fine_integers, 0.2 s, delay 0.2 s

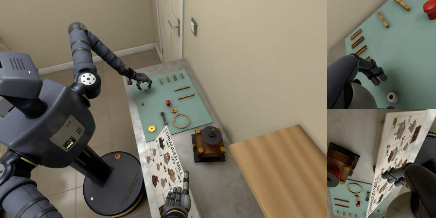R 623 8 375, -24 94 -24, 1 -25 -97, 96, tips 15 -12 123, 21 106 124, 4 106 125, -13 107 122, -28 104 102. L 115 573 55, 1 0 -100, -75 -66 -1, 45, tips 15 -17 124, 23 -77 126, 6 -77 125, -10 -40 66, -21 -39 60. Base. Camera 660 -136 1019, -29 50 -82, 91 41 -7
62272,775,37472,-18093,-1811,2190,9600,1497,-1205,12306,2111,10566,12423,395,10635,12532,-1255,10671,12162,-2815,10438,10222,11510,57284,5464,-28574,12897,-50,4502,1520,-1667,12426,2340,-7683,12571,574,-7655,12480,-983,-4045,6638,-2137,-3914,5977,0,0,0

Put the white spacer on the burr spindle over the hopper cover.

62335,808,37441,-18095,-1805,2189,9600,1492,-1200,12307,2112,10562,12425,393,10631,12533,-1256,10666,12164,-2816,10434,10224,11391,57370,5121,-28585,12910,22,4543,1449,-1698,12430,2337,-7687,12569,571,-7659,12476,-985,-4052,6644,-2064,-3922,5903,-3,5,4
